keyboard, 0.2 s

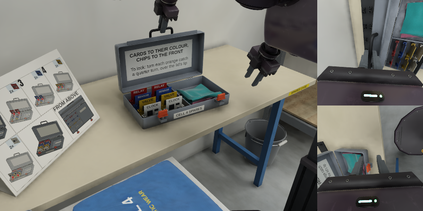R 352 490 972, -17 93 34, 42 38 -83, 35. L 13 350 1148, -17 93 33, 42 37 -83, 10. Base. Camera 638, 0 53 85, 100 0 0

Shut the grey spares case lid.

L> d5 r1 s10 i1 x1
